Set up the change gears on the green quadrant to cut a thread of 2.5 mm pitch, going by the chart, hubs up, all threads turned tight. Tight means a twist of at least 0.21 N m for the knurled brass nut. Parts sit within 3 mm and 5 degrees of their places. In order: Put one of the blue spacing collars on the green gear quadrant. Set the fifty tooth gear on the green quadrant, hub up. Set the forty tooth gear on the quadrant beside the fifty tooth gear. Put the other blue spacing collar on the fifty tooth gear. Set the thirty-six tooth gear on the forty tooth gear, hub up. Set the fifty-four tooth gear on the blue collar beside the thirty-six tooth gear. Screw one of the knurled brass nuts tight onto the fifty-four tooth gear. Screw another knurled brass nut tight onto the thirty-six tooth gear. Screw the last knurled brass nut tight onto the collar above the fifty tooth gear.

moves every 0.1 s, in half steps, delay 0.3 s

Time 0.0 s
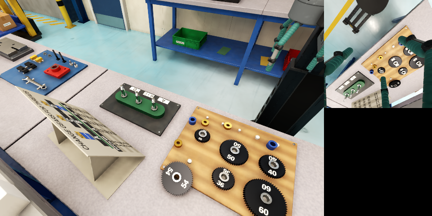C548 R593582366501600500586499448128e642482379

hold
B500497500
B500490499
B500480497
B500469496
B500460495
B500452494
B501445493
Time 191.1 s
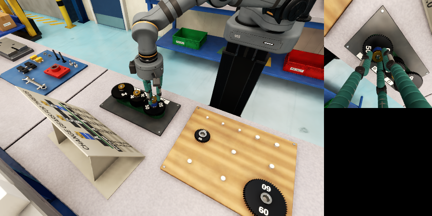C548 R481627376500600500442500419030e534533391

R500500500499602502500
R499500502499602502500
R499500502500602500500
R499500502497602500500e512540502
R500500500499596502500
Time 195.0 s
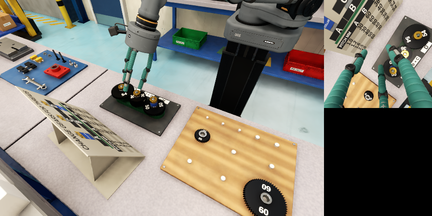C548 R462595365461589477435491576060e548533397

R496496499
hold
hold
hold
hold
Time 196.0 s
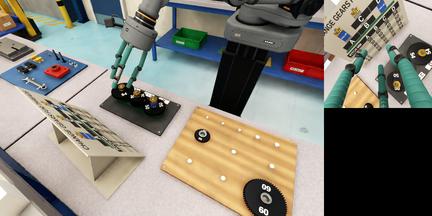C548 R456590361449581471433485573060e550535398

hold
hold
hold
hold
hold
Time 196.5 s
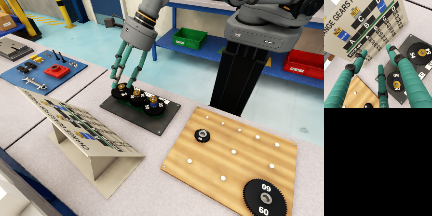C548 R456590361450581471433485573060e550535398

done
